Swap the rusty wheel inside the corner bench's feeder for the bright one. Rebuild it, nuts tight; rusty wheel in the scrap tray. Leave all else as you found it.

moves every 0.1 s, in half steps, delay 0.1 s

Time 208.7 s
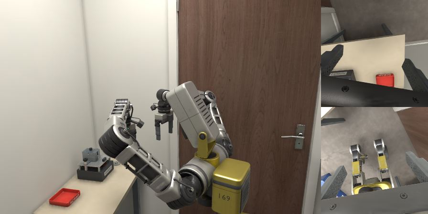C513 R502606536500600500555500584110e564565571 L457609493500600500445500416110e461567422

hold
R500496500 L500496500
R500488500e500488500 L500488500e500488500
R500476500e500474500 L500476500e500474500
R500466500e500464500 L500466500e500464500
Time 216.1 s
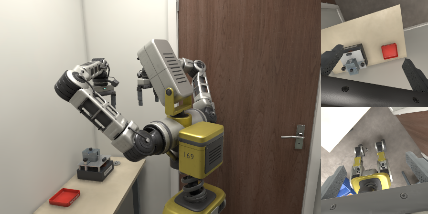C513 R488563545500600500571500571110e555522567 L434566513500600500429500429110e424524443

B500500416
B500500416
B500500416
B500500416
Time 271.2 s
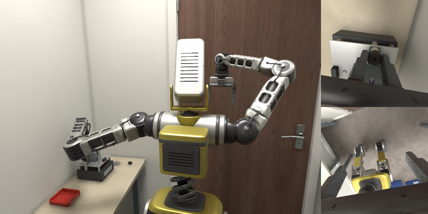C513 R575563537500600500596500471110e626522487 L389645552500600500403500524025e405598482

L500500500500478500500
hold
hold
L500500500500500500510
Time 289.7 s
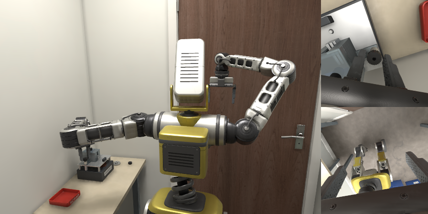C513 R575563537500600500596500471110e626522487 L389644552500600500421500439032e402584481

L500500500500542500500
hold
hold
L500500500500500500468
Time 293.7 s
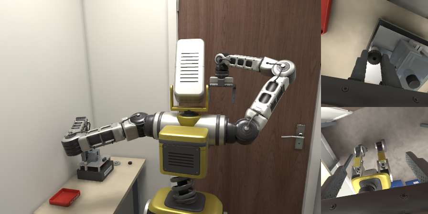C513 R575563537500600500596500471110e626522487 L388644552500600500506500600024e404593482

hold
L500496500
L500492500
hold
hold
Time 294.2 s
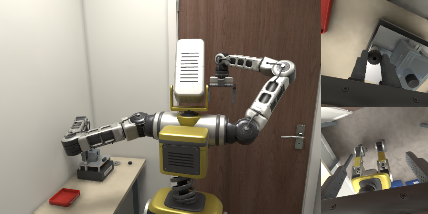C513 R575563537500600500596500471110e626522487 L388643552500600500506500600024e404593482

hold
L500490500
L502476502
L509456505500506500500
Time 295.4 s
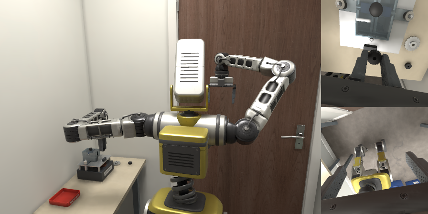C513 R575563537500600500596500471110e626522487 L413638567500600499533501594024e401583495

L566570540502520500500
L564572540500522500500
L560574538500522500500
L556576537502522500500
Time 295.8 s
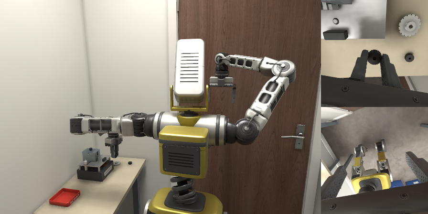C513 R575563537500600500596500471110e626522487 L430656577499600499550501587024e402579514

L551574531502520500500
L541562524500516500500
L528550517500512500500
L515536509
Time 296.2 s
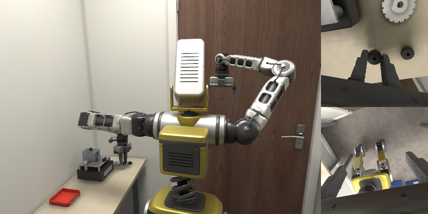C513 R575563537500600500596500471110e626522487 L439670582499600499560501580024e408579528

L504524502502502500500
L498516500
L498510500500500500512
hold
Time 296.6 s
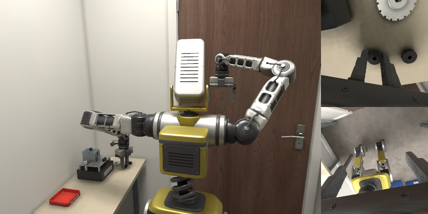C513 R575563537500600500596500471110e626522487 L439674583499600500561500579024e408580530

hold
hold
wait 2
L500494500
L500486500
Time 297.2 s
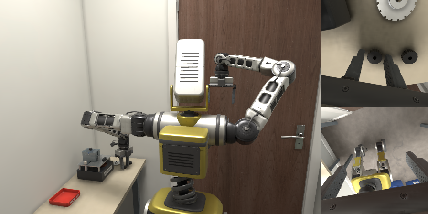C513 R575563537500600500596500471110e626522487 L439674582499600500561501579036e408580530

L500476502
L498466500500502500495
L489452493500512500500
L476438484500524500500
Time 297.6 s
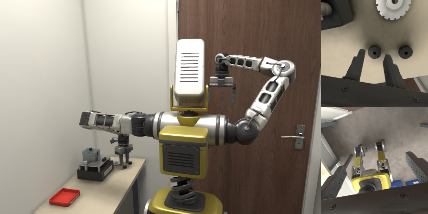C513 R575563537500600500596500471110e626522487 L439668582499600500563500578031e407579528

L464432477500532500500
L455430472500536500500
L449432469498538500500e485510431
L447434467498538500500
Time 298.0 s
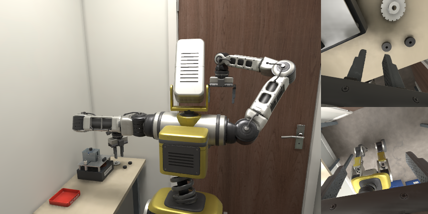C513 R575563537500600500596500471110e626522487 L430653577499600500580500560031e403579515

L444438465500536498500
L440442464500536500500
L436446462498538500500
L434450460498538500500
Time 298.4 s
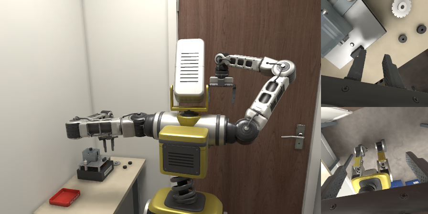C513 R575563537500600500596500471110e626522487 L416637568500600500595500532031e401582498

L432456459500536500500e503514449
L429466457500536500500
L425484455500538500500
L425506455498538502500
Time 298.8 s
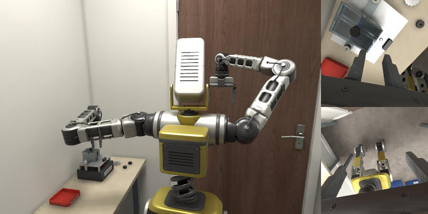C513 R575563537500600500596500471110e626521487 L402630560501600501600499509031e401584489

L438534462498536502500e505508469
L453554472500534500500
L470554483500528500500
L487542491500520502500
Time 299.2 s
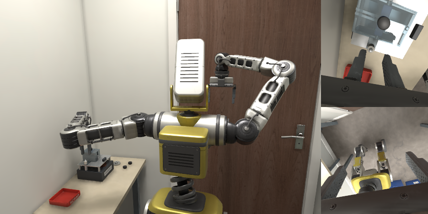C513 R575563537500600500596500471110e626522487 L389638553501600500598499482031e402585482

L496524498500510502500
hold
L500500500
hold
L500502500
L500520500
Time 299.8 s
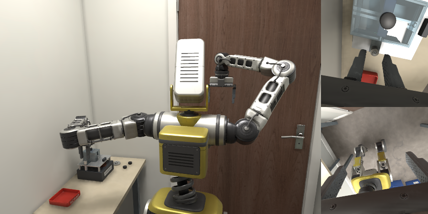C513 R575563537500600500596500471110e626522487 L389643552500600500597500476031e402585481

L502536500e500510504
L502532500
L500522500
hold
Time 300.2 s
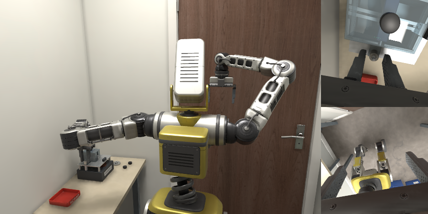C513 R575563537500600500596500471110e626522487 L389649552500600500597500476031e402586482

L500502500
hold
L500500500500500500469
hold
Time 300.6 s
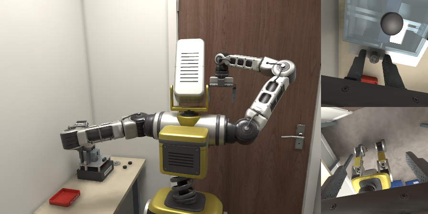C513 R575563537500600500596500471110e626522487 L389650552500600500597500476031e402586482

hold
hold
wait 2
L500490500
L500478500
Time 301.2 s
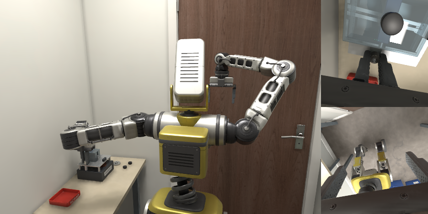C513 R575563537500600500596500471110e626522487 L389649552500600500597500476016e402586482

L500464500
L504458496
L514468477
L524488453e513508452
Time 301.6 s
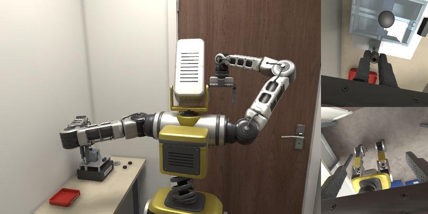C513 R575563537500600500596500471110e626522487 L390641550500600500597500476016e403585479

L530522441e520516440
L532552439e524514437
L529572445e523516449
L526582455e518510462
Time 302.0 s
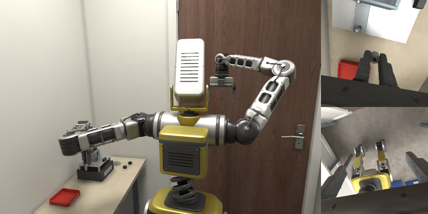C513 R575563537500600500596500471110e626522487 L396651537499600500597500476016e408588466

L521584464e506484481
L515582470e494462501
L512568479e489464513
L507552485e491480515
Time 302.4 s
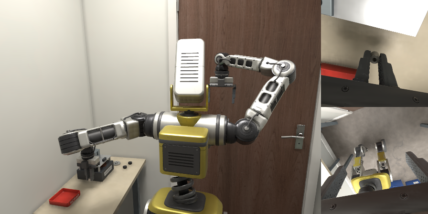C513 R575563537500600500596500471110e626522487 L400667531500600500597500476016e408584465

L503536492e493490513
L502524498e495502513
L500516500
L498510502500500500515
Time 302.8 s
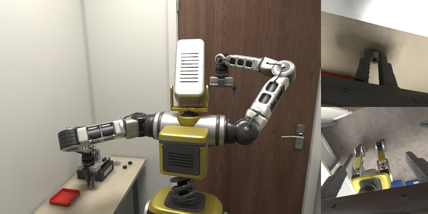C513 R575563537500600500596500471110e626522487 L401674529500600500597500476016e406582467

hold
hold
L502500500
hold
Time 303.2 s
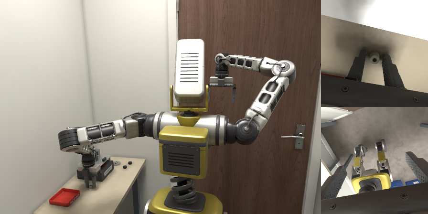C513 R575563537500600500596500471110e626522487 L400675530500600500597500476031e406582468

hold
hold
L500494500
L500486500
L500476500
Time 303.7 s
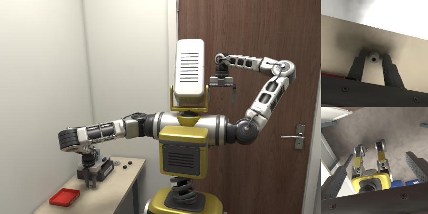C513 R575563537500600500596500471110e626522487 L401674530500600500597500476031e406582468

L498466502
L497452514e502492496
L497440532e497492506
L497426547e492488517
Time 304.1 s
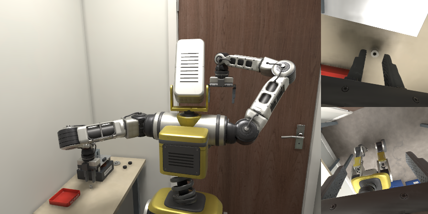C513 R575563537500600500596500471110e626522487 L400663533500600500597500476031e406579467

L495416555e489490527
L496414559e486492538
L496418563e484494544
L495422569
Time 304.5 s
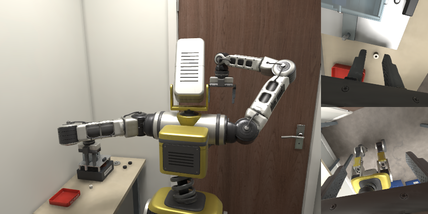C513 R575563537500600500596500471110e626522487 L399645546500600500597500476031e404578475

L493426575
L494436581
L495448587
L493476595
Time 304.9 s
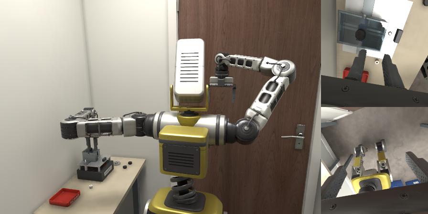C513 R575563537500600500596500471110e626522487 L398630563500600500597500476031e400576491

L493508595
L494540581
L494560561
L494558539
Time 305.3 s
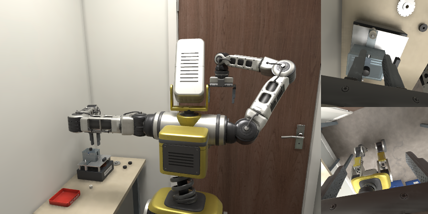C513 R575563537500600500596500471110e626522487 L397637581500600499597500476031e402576510

L496544520
L499522508
L500506502502500500500
hold
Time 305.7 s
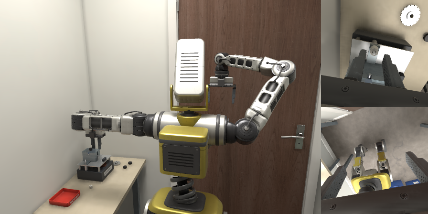C513 R575563537500600500596500471110e626522487 L397643584500600500597500476031e402576513

hold
L498520500
L498538500
L500536500
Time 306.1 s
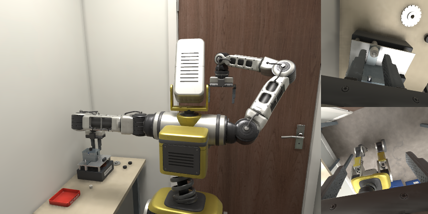C513 R575563537500600500596500471110e626522487 L397646584500600500597500476031e402576513

L500522500
L500510498
hold
hold
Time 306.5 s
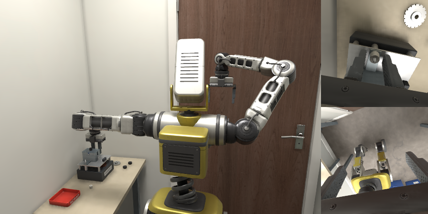C513 R575563537500600500596500471110e626522487 L396650584500600500597500476031e402577514

L500500502500500500469
hold
hold
hold
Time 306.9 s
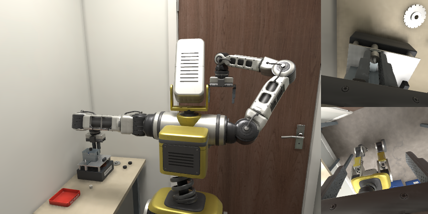C513 R575563537500600500596500471110e626522487 L396650584500600500597500476016e403577514

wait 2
L500490500
L500478500
L500464498
L500454496e495502486
